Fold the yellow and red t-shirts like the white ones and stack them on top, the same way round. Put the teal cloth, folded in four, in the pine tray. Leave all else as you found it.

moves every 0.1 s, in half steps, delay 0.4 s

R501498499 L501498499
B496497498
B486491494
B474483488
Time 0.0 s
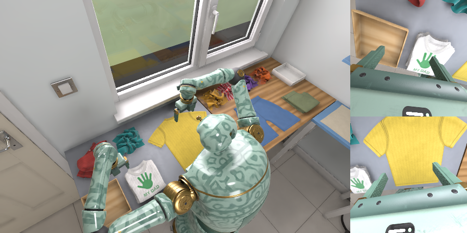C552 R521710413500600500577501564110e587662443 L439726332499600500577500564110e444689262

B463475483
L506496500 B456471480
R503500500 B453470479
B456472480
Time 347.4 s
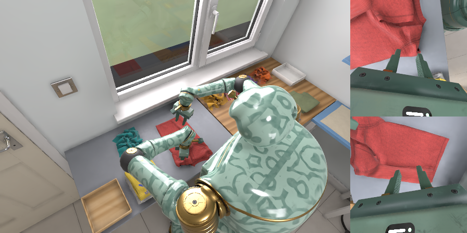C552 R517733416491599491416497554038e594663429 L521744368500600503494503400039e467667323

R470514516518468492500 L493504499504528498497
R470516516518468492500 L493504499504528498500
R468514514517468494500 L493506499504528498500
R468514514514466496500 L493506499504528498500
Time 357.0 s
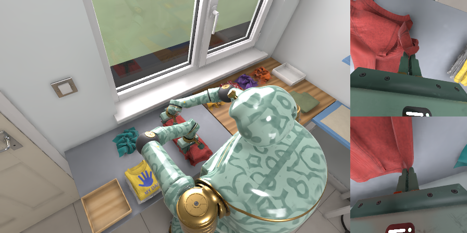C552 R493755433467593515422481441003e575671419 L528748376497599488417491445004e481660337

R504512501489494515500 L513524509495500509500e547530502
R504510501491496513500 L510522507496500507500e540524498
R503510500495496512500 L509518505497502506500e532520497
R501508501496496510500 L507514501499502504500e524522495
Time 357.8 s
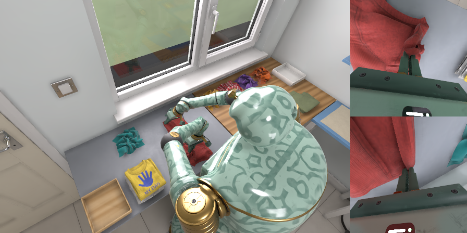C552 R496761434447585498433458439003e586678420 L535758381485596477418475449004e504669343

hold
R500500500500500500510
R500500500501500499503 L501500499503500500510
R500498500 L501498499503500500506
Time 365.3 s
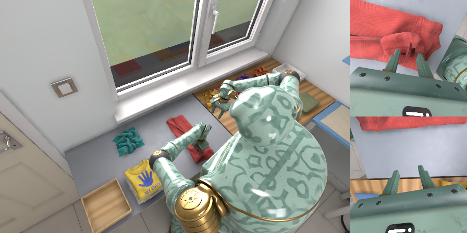C552 R574733431488599488431500573046e646649425 L546754385509599506555500417040e492684330

L504498493500500500490
L504498493500500500490
L503500494500500500493
L503500494500500500495
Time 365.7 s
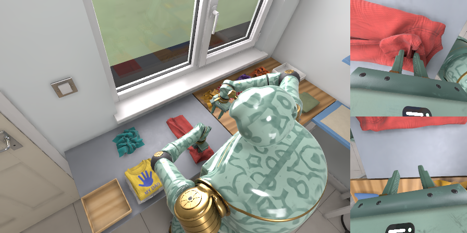C552 R574733431488599488431500573046e646649425 L547757384509599505555500417020e494685329

hold
hold
hold
hold
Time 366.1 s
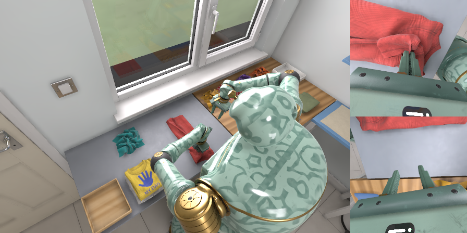C552 R574733431488599488431500573046e646649425 L547757383509599505555500417003e493685329

L499490499
L496478496
L494468495
L491464495
L490460496
L491460495500498500500
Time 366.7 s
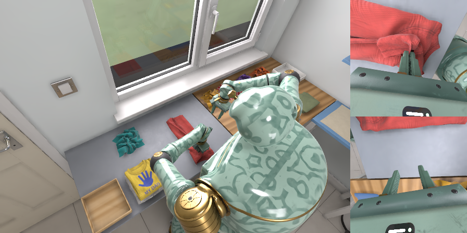C552 R574733431488599488431500573046e646649425 L547755383509599505555500417003e493685329

L491464495
L493474496
L497486497
hold
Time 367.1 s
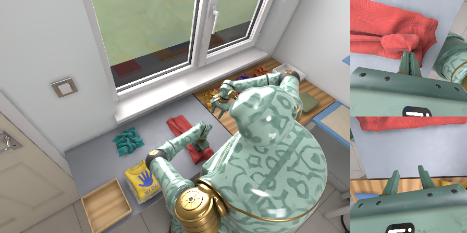C552 R574733431488598488431500573046e646649425 L545747382509599506555500417003e489682330

hold
hold
hold
hold
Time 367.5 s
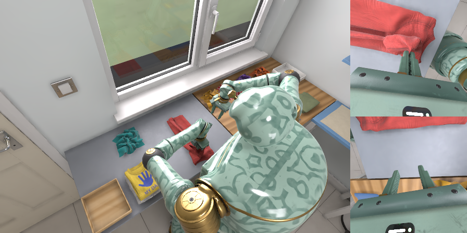C552 R574733431488599488431500573046e646649425 L544743381509599506556500417003e486679330

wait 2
R491502489500500500497 L497494497
R482506478500502500500 L493488496501500499500
R472512469499504501496 L487482494
R467514465499506501493 L484480491501500499500
R463518461499508501500 L483478490
R463520458500508503495 L480478490501502499500
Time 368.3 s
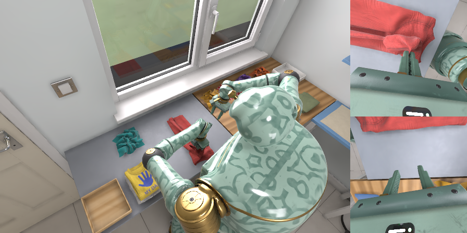C552 R573733430488598488431500573043e645649425 L544742381509599506556500417003e486679330

R460526455500508503500 L477478487
R458528457499508501495 L472480486500500497500
R461532459499510501500e461528508 L469486483500500497500
R464534465497510503496 L465490482
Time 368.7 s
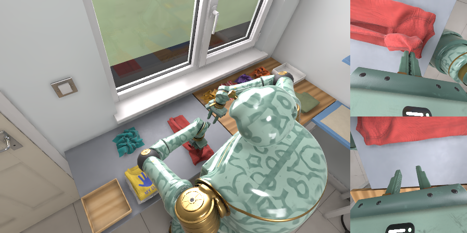C552 R566737422486598488435500576031e641653426 L541738379510599507556500417003e481678328

R469540469499508501500 L462494479503500497500
R472548472499506501496 L461500478503500494500
R473554476501504501500 L455504475504500493500
R478556480501504501496 L453506474503500494500
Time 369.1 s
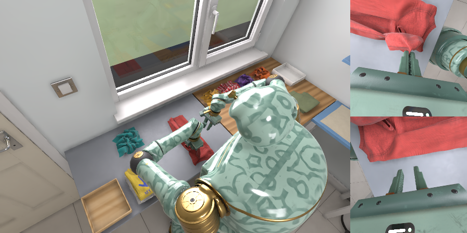C552 R558743413484598488440500580022e633659428 L535735376511599508555500417003e475676324

R485548487 L453508474503500494500
R491534492500502500500 L455512475504500493500
R496520496500502500500 L455520475504500493500
R500510497 L456528477504500493500
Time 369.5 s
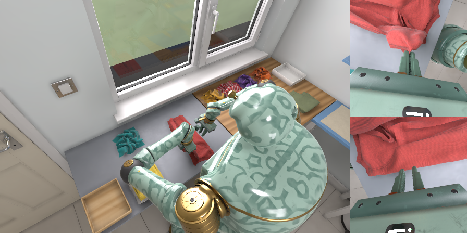C552 R553754408483598488443500582014e626667427 L526735371515598510555500417003e467676316

R500506500 L459536479505500494500
L466538480505500494500
L472536483504500493500
L477532487503500494500
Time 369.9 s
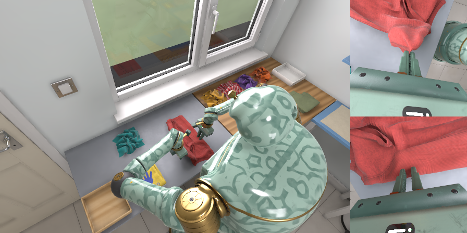C552 R551761406483598488444500583014e622672425 L516738366520597513555500417003e461677304

L480530490504500496500
L484528491504500496500e496506478
L487526494504500496500
L488522495503500497500
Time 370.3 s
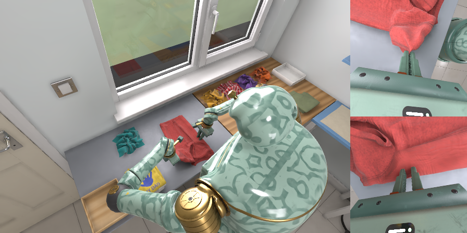C552 R551761406483598488444500583014e622672425 L509746362524596516555500417003e458681293

L491518495501500496500
L496514496
hold
hold
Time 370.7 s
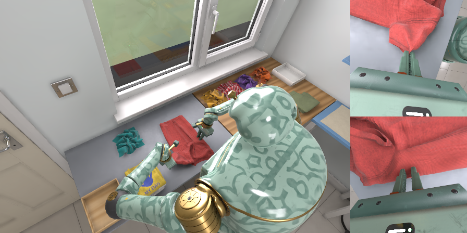C552 R551761406483598488444500583014e622672425 L506752361527594518555500417003e458682288

L501500499
hold
hold
hold
